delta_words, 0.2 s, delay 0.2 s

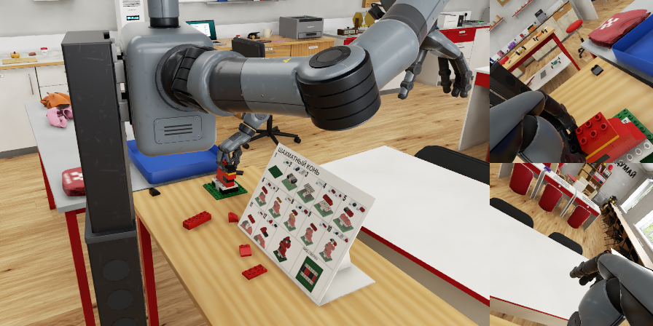R 381 226 886, 1 100 0, 95 -1 30, 96, tips 17 -13 122, 29 106 123, 6 107 125, -18 107 121. L -54 646 1429, -2 100 1, 87 1 49, 25, tips 17 -24 123, 25 -66 125, 6 -66 124, -14 -43 56. Base. Camera 760, 0 40 91, 100 0 0

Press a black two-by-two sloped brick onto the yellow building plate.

R right 1 away 2 tipaway 0 L away 1 tipaway 0 close 13t501497499i500501499m500501500r500500500 B500500500
